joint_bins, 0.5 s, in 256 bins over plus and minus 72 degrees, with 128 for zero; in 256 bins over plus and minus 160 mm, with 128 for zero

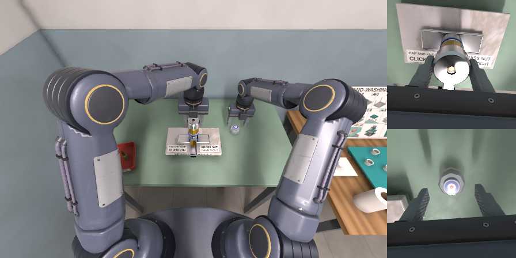R joints 6 46 10 77 -31 61 18, 567 -222 69, 0 0 -100, 0 -100 0, 72. L joints -36 41 -8 81 -13 68 34, 481 -1 179, 0 0 -100, -1 -100 0, 53. Torso joints 504. Base. Head 0 52. Camera 49 -1 690, 61 0 -79, 0 -100 0

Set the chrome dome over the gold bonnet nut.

128 128 128 128 128 128 128 166 128 129 128 129 128 125 128 101 128 128 128 128 128 128
